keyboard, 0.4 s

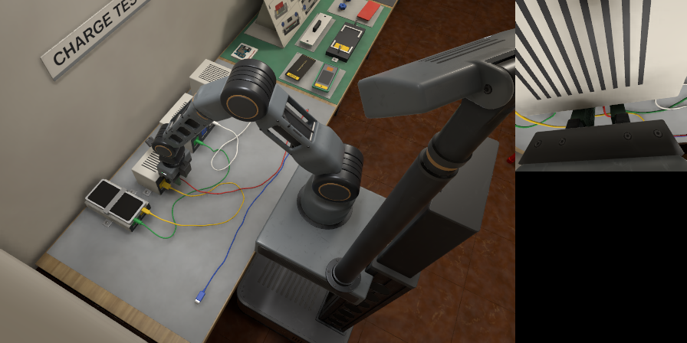R -207 998 587, 0 100 0, 48 0 88, 23. Base. Camera 1050, 3 85 52, 100 -4 0

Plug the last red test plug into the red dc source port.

> d37 r42 s3 z17
